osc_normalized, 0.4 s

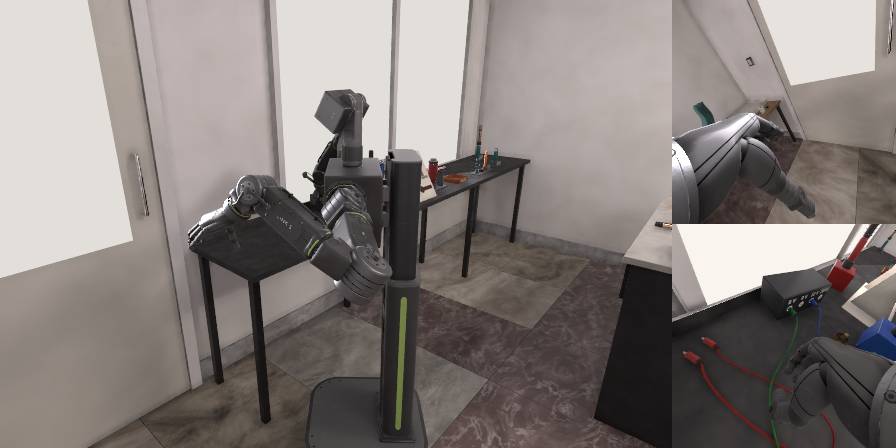R 243 -730 106, 39 11 -92, -40 -88 -27, 12, tips 14 22 90, 14 57 92, 6 37 62, -8 33 56, -18 33 50. L 379 350 351, 17 -30 -94, -98 -12 -14, 81, tips 13 10 103, 18 -89 104, 3 -90 105, -11 -90 102, -24 -88 86. Base. Camera 42 1290 743, 4 -94 -34, -100 -4 -1

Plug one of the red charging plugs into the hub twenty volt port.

[0.464, -0.180, -0.208, -0.314, -0.043, 0.096, 0.68, 0.000, 0.000, 0.000, 0.000, 0.000, 0.000, 0.000, 0.000, 0.000, 0.000, 0.000, 0.000, 0.000, 0.000, 0.000, 0.003, 0.001, -0.001, 0.000, 0.000, 0.000, -1.00, 0.000, 0.000, 0.000, 0.000, 0.000, 0.000, 0.000, 0.000, 0.000, 0.000, 0.000, 0.000, 0.000, 0.000, 0.000, 0.000, 0.000, 0.000]
